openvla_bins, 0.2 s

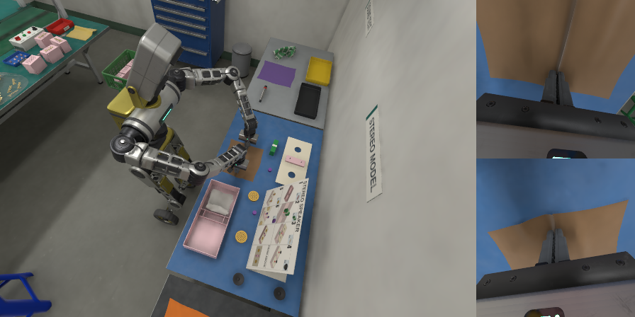R -8 72 1304, -8 53 85, -94 -31 11, 2. L 55 -77 1404, -8 54 84, -94 -32 11, 2. Base. Camera 1932, 8 -53 -84

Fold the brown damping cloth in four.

137 117 109 127 129 127 0 136 120 108 128 130 127 0 128 128 128
